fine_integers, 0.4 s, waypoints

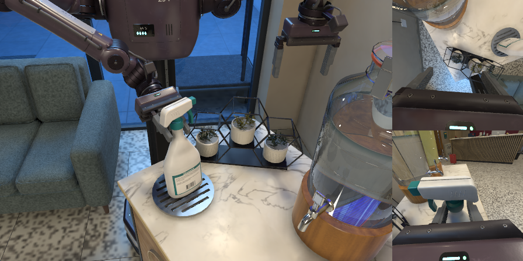R 514 46 209, 83 44 -34, 47 -88 0, 40. L 464 347 333, 0 0 -100, 0 -100 0, 110. Camera 1090 26 680, -77 9 -63, 11 99 0
51372,4559,20858,-22946,-5779,-16119,4046,46389,34663,33275,31392,-9,-51,11000

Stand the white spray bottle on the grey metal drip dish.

44940,1089,24160,-22907,-5791,-16098,8051,46231,34619,33362,31408,0,-17,11000
